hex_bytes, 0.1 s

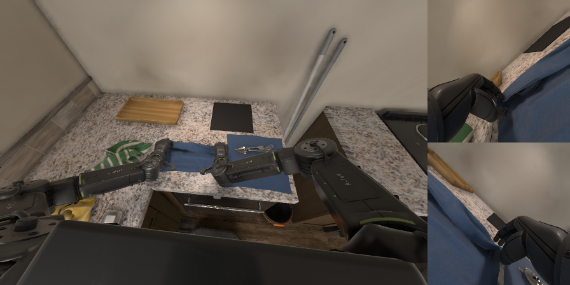R 20 604 379, 0 88 48, 0 -48 88, 17, tips 13 25 105, 18 54 105, 4 55 105, -11 55 102, -23 57 92. L -218 603 398, 3 88 48, -5 48 -87, 17, tips 13 -25 105, 18 -54 105, 4 -54 105, -10 -55 102, -23 -56 92. Base. Head 6 54. Camera 1542, 0 81 58, 100 0 0

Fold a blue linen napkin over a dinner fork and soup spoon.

8157C07DE8238007FFC838008008008008008008008008008008008008008008007F68427E07DC8037FECA1800800800800800800800800800800800800800800800800800800800800
